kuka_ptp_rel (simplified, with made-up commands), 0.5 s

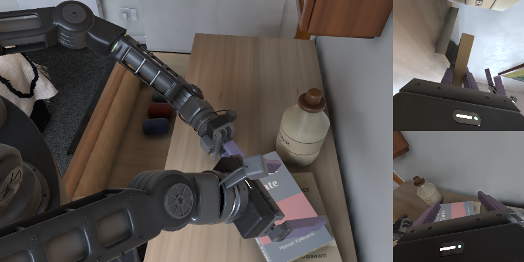R joints -38 -44 -67 136 73 -18 49, 458 -488 455, 83 -17 -53, -20 -98 0, 110. L joints 0 93 40 65 42 35 138, 507 -352 305, -8 -99 -13, -3 -13 99, 26. Torso joints 541. Camera 150 -638 944, 40 54 -74, 80 -60 -1

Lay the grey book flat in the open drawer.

R: PTP_REL {A1 0.30, A2 0.20, A3 0.38, A4 0.00, A5 0.54, A6 0.10, A7 -0.27}
L: PTP_REL {A1 1.43, A2 -2.34, A3 1.28, A4 3.50, A5 -0.86, A6 -1.50, A7 0.86}
L: GRIP(0.2)
SET_torso({t1 -1.3})
